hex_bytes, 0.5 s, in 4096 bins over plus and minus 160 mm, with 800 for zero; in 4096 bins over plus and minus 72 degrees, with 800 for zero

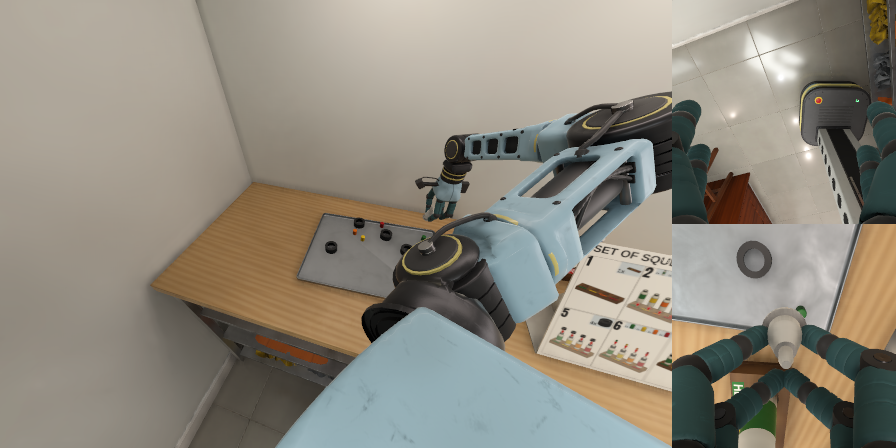R 314 473 526, -1 100 0, 7 0 100, 18, tips 19 -16 130, 19 18 131, -19 6 130, -19 -6 130. L -527 360 -127, 0 100 0, 58 0 81, 112, tips 19 66 131, 19 -66 131, -19 -66 131, -19 66 131. Base. Head -54 44. Camera 625, 0 70 72, 100 0 0

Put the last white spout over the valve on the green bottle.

2906CC649800800800F90800800800800800800800800800800800800800800800800800800000800800800800800800800800800800800800800800800800800
